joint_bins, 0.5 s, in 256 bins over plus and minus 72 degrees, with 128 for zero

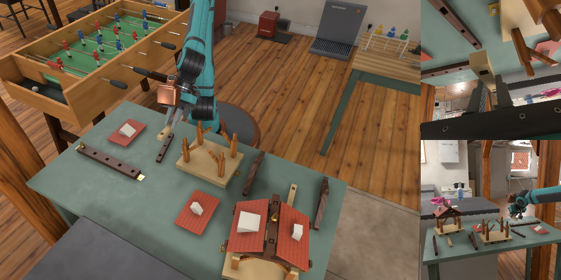R joints -41 -24 128 -28 37 40, 467 274 149, 66 21 -72, -31 95 -1, 17. Camera 879 903 825, -49 -50 -71, -72 69 0

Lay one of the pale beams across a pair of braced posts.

112 130 124 119 138 146 0
